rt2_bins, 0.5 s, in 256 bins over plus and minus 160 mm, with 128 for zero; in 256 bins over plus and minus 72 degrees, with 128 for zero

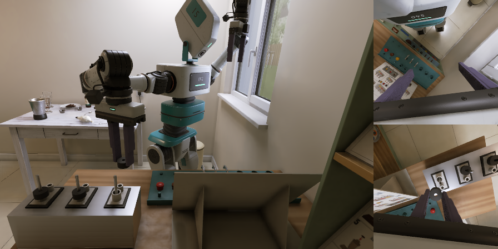R 302 -639 259, 0 1 -100, -98 -19 0, 35. L 319 40 546, 0 0 -100, 0 100 0, 128. Base. Camera 720 -933 539, -54 78 -33, 81 59 5

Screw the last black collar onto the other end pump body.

0 122 117 130 128 128 134 255 128 128 128 128 128 128 0 128 128 128
